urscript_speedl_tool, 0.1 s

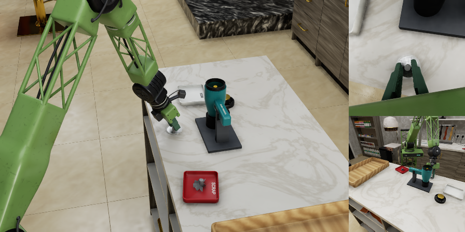R -24 1048 1432, 34 91 24, 58 0 -81, 21. Base. Camera 1057, -2 57 82, 100 3 0

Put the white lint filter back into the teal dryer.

speedl(in_tool([0.000, 0.000, 0.000, 0.00, 0.00, 0.00]), a=5)
rq_move(203)
set_base([0.000, 0.000, 0.00])
